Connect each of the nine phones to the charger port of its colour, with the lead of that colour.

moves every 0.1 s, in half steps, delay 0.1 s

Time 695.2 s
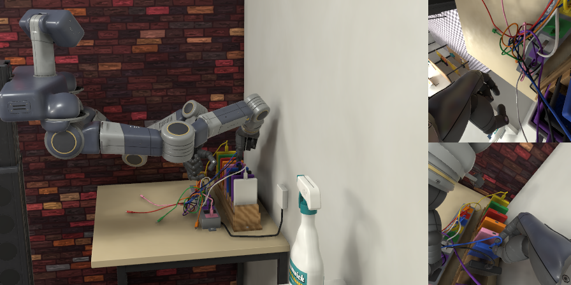C515 R519634708486599504498495600000t514537624i516554626m506546563r490542556l478542551e473598630 L494639683561544434575442532010t517471607i518435608m506457574r490460566l479461560e426639752

R496502498503502504500
hold
hold
R497500501499500497500
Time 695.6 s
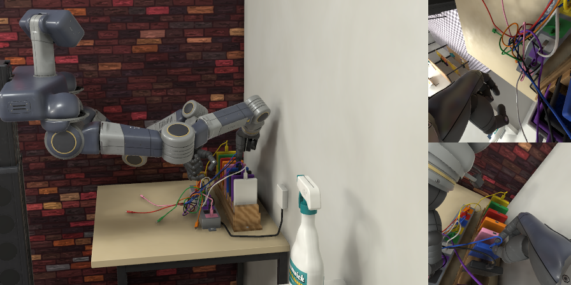C515 R519634708484599506499494600000t514537624i516554626m506546563r490542556l478542551e473599630 L494639683561544434575442532010t517471607i518435608m506457574r490460566l479461560e426639752

R496500500500498496500
R496500498501492494500
R496500498503490493500
R494500499502504492500
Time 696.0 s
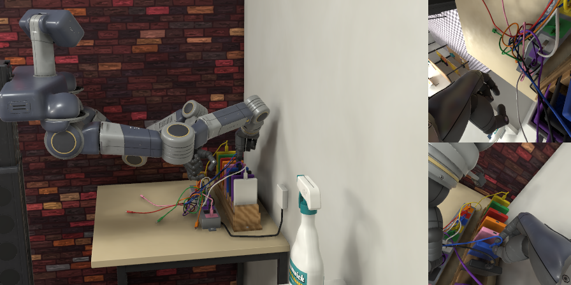C515 R519635708487599505495494600000t514537624i516554626m506546563r490542556l478542551e473599630 L494639683561544434575442532010t517471607i518435608m506457574r490460566l479461560e426639752

R494502499500518491500e499506460
R495502497501510494500
R495502497502496496500
hold
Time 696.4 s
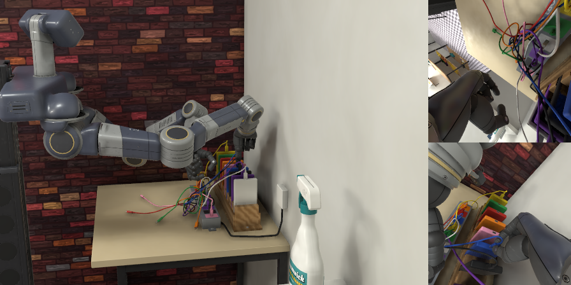C515 R518635708493600507500493600000t514538624i516554626m506546563r490542556l478542551e473600624 L494639683561544434575442532010t517471607i518435608m506457574r490460566l479461560e426639752

hold
hold
hold
R498500499
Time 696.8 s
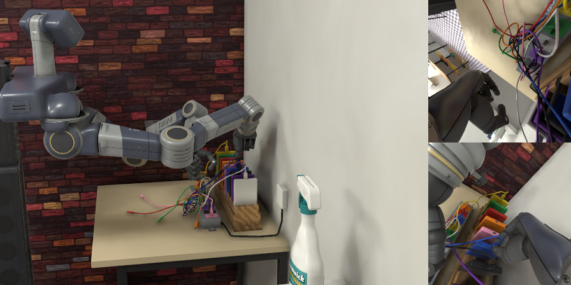C515 R518635708493600507499493600000t514538624i516554626m506546563r490542556l478542551e473600624 L494639683561544434575442532010t517471607i518435608m506457574r490460566l479461560e426639752

R498498499
R497498501
R499498502
hold
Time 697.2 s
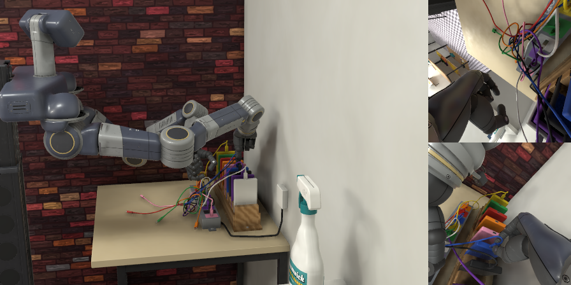C515 R518635708493600507498493600000t514538624i516554626m506546563r490542556l478542551e473600624 L494639683561544434575442532010t517471607i518435608m506457574r490460566l479461560e426639752

R500498500500498500500
R498500499500494500500
R497500501500494500500
R496502500501502498500
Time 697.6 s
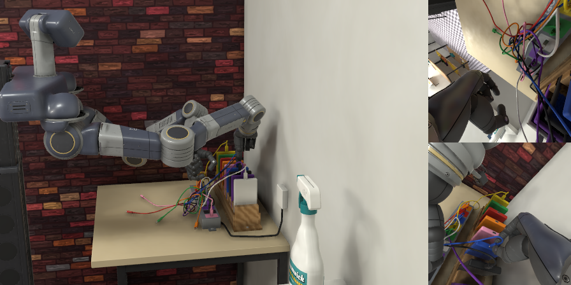C515 R519635708493600507496493600000t514537624i516554626m506546563r490542556l478542551e473599625 L494639683561544434575442532010t517471607i518435608m506457574r490460566l479461560e426639752

R496504500501510498500
R496504498499506497500
R497504496499500497500
hold
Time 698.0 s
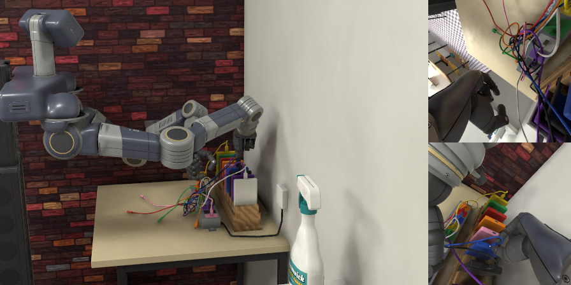C515 R518635708495600507499493600000t514538624i516554626m506546563r490542556l478542551e473600624 L494639683561544434575442532010t517471607i518435608m506457574r490460566l479461560e426639752

R498504499500498500500
hold
hold
R496500500
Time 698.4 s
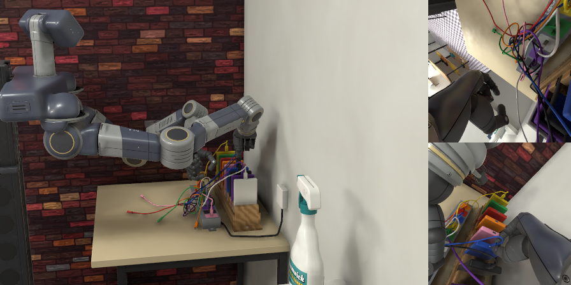C515 R518635708495600508498492600000t514538624i516554626m506546563r490542556l478542551e473600624 L494639683561544434575442532010t517471607i518435608m506457574r490460566l479461560e426639752

R497496501497502501500
R498496499498502499500
R497496501
R498496499502500496500
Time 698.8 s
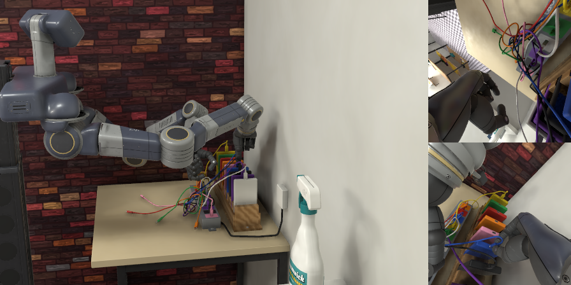C515 R518635708495600507499493600000t514537624i516554626m506546563r490542556l478542551e473600624 L494639683561544434575442532010t517471607i518435608m506457574r490460566l479461560e426639752

R497496501501500494500
hold
hold
hold
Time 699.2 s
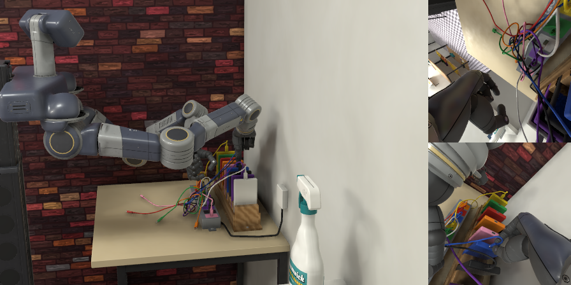C515 R518634709498600507499493600000t514537624i516554626m506546563r490542556l478542551e473600623 L494639683561544434575442532010t517471607i518435608m506457574r490460566l479461560e426639752

R498496499
hold
R498496499
hold
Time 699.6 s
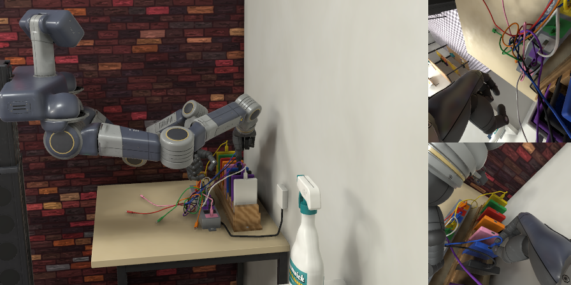C515 R519634708498600507499493600000t514537624i516554626m506546563r490542556l478542551e473600623 L494639683561544434575442532010t517471607i518435608m506457574r490460566l479461560e426639752

R496498498
R496498498
hold
hold
